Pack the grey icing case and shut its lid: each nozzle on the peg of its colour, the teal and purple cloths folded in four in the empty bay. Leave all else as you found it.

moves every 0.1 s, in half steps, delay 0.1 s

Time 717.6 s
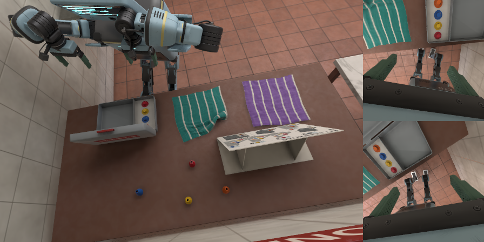C563 R358661405500600500402500519110e299634445 L435668406500600500402500518110e508637403

hold
L509510484498500501500
L520526459496500501500
L531542437494498502500
L538552422491498501497
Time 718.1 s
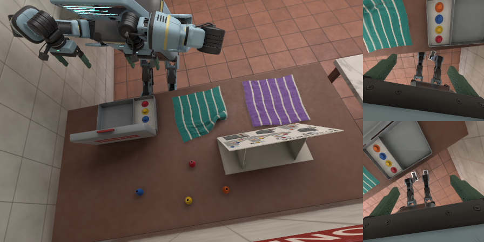C563 R358661405500600500402500519110e299634445 L439673398499600498402499518110e512642402

L543556414491498501500
L542556413491498501494
L542556413491498501500e535540505
L542556413490500500494
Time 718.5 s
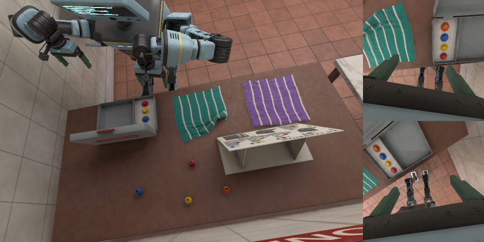C563 R358661405500600500402500519110e299634445 L448685379498600492401499516102e520652402

L543556414488498501500
L543556414490498502493
L542556413491498501500
L542556413491498501493
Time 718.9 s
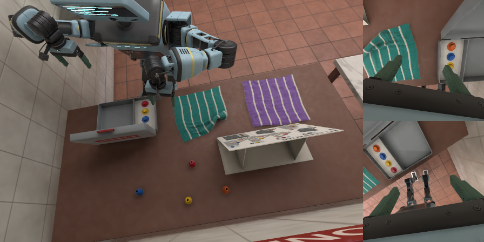C563 R358661405500600500402500519110e299634445 L457697361497599485401500515089e525661402

L542556413490498502500e514528502
L542556413490498502492e511526502
L542554413488498501500e502524496
L540556414490498500493
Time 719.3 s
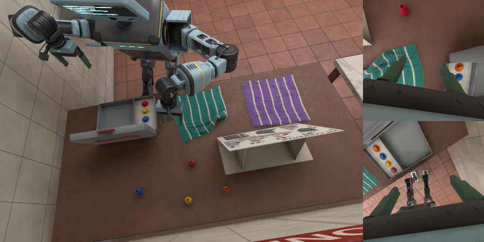C563 R358661405500600500402500519110e299634445 L467709342497598478401500514074e527667402

L540554414491498501500
L540556414490498502493
L540556411490500502500
L540556411490498502495
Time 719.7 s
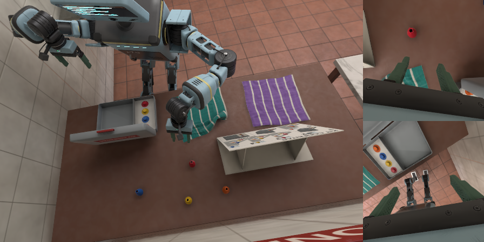C563 R358661405500600500402500519110e299634445 L476722324496596472401500513060e525674399

L536550419491498501500e479522483
L530544428491498501500e475518481
L519528450e479508488
L507510478496500501500e492502496
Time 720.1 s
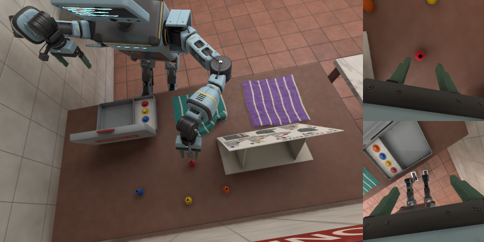C563 R358661404500600500402500519110e299634445 L483731309496594467401500511055e520678396

hold
hold
hold
hold
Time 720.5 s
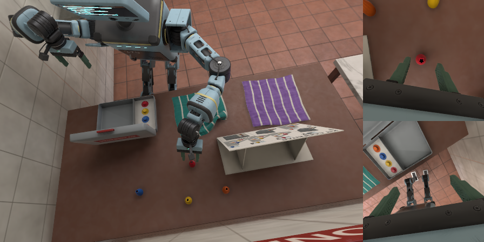C563 R358661405500600500402500519110e299634445 L483731309496594466401500512055e520678396

L497498500
hold
L497498500
hold
hold
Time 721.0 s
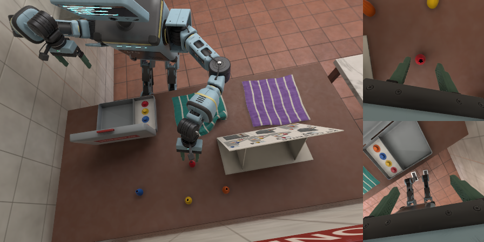C563 R358661405500600500402500519110e299634445 L483731309496594466401500512055e520678395

L499504498
L502522496
L504542495
L504550495
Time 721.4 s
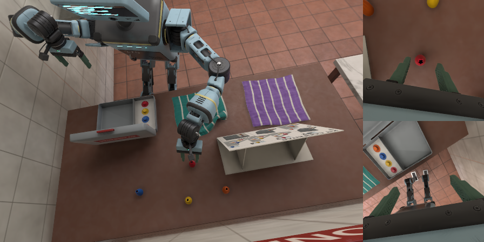C563 R358661405500600500402500519110e299634445 L483735308496594466401500512055e520680395

L504548495
L502546496
L499538496
L499522498
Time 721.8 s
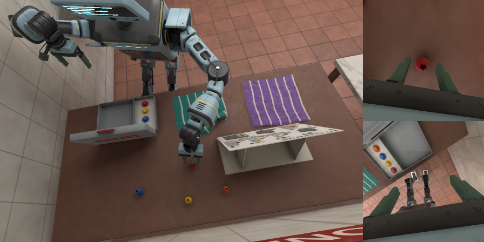C563 R358661405500600500402500519110e299634445 L484745307496594466401500512055e518684394

L500508500
hold
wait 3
L502500499
hold
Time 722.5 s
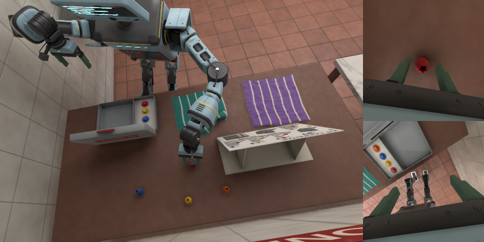C563 R358661405500600500402500519110e299634445 L484746307496594466401500512055e518685394

hold
hold
L500510500
L499520498
L500524497
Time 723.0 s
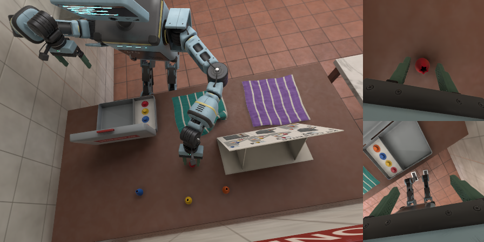C563 R358661405500600500402500519110e299634445 L484748307496594466401500512055e518686394

L500522497
L499514498
hold
hold
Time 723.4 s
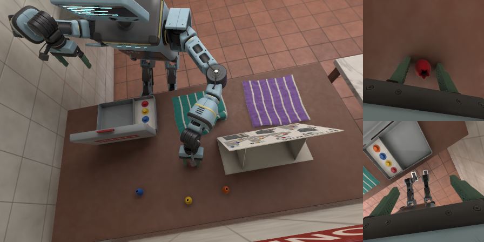C563 R358661405500600500402500519110e299634445 L484751306496594466401500512055e517687394

L500500500500500500497
hold
hold
L500500500500500500497
hold
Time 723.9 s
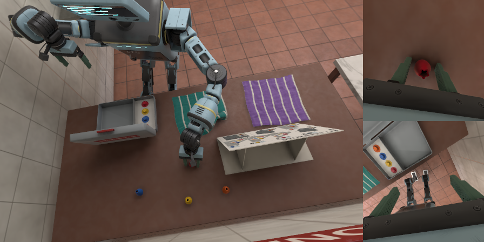C563 R358661405500600500402500519110e299634445 L484751306496594466401500512049e517687394

L501500502500500500497
hold
L502500499500500500497
hold
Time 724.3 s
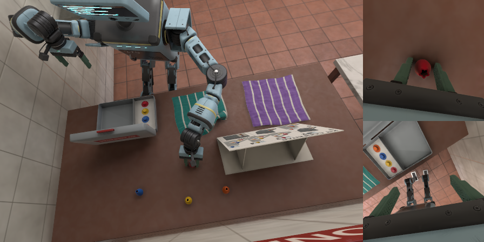C563 R358661405500600500402500519110e299634445 L484751306496594466401500512043e517687394

L500500500500500500497
hold
L500500500500500500497
hold
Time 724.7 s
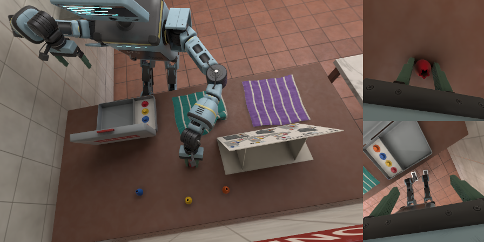C563 R358661405500600500402500519110e299634445 L484751306496594466401500512037e517687394

L500500500500500500497
L500500500
L500500500500500500497
hold
L500500500500500500497
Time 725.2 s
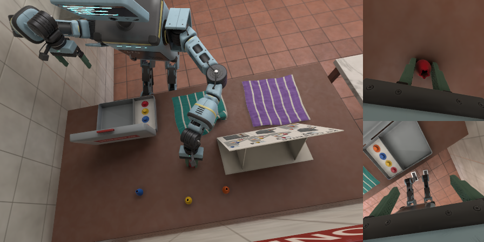C563 R358661405500600500402500519110e299634445 L484751306496594466401500512033e517687394

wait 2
L501472504e507480503
L500442507
L500424510
L498424514
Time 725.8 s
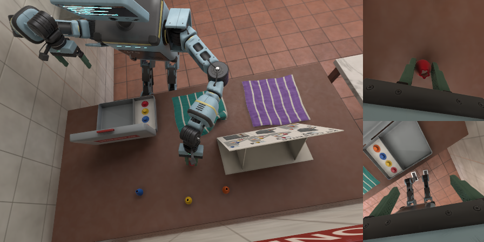C563 R358661405500600500402500519110e299634445 L484741308496594466401500512033e520682395

L492422520500498500500
L482422527
L473420538500498500500e511458509
L466416546500496500500
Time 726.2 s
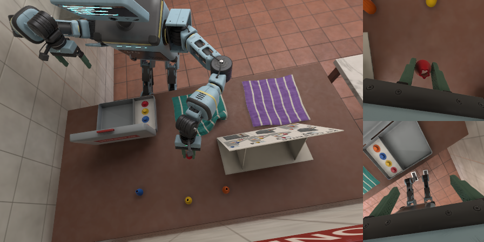C563 R358661405500600500402500519110e299634445 L480724314497594466401500511033e523675397

L462416551500496500500
L461418552503496500500
L458420556503496500500
L453426559500496500500
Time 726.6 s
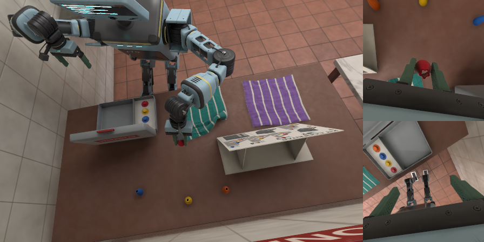C563 R358661405500600500402500519110e299634445 L472706325497594466400500507033e524668399

L449438567500496500500e497466507
L442450574500494500500e493466505
L440466578502494499500e488470501
L438478582502494499500
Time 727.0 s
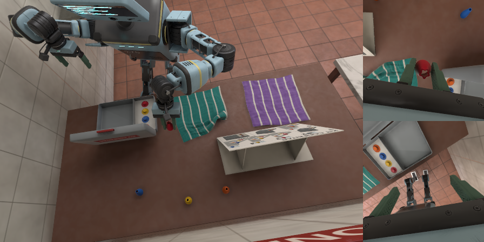C563 R358661405500600500402500519110e299634445 L460695340499594465400500503033e523661400

L436492583503494500500
L435496585501494502500
L435500585500494500500
L435500585500494500500
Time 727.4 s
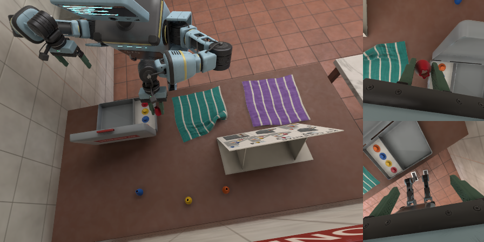C563 R358661405500600500402500519110e299634445 L446694358501594465400500499033e518657398

L435500585501494502500e456470486
L436500586501494502500
L436502586502494499500
L436502583502494499500
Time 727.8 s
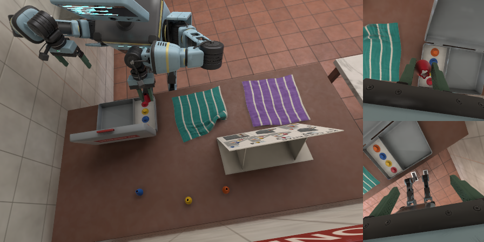C563 R358661405500600500402500519110e299634445 L432694377502594465400500494033e506651395

L436502583501494502500
L435500585501494502500
L435500585500494500500e413462497
L438508579500494500500e413466502
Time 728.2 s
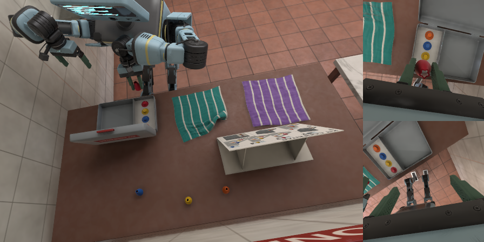C563 R358661405500600500402500519110e299634445 L418694395504594465401500490033e489644393

L462544551e444496493
L487582519
L501604502
L502606499
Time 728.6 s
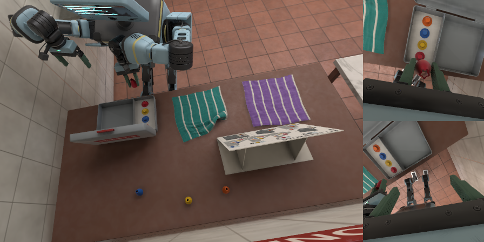C563 R358661405500600500402500519110e299634445 L413709401505594465401500488033e480648390

L500590500
L498570501
L501538502501500502500
L501514502
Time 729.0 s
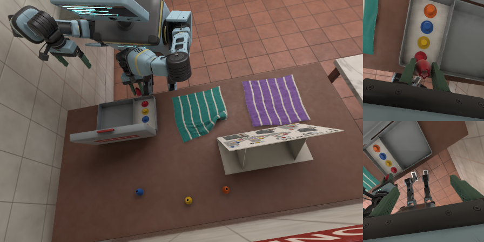C563 R358661405500600500402500519110e299634445 L413724401504594466401500488033e477656386

hold
hold
L503522491e503508498
L506544481e504522495
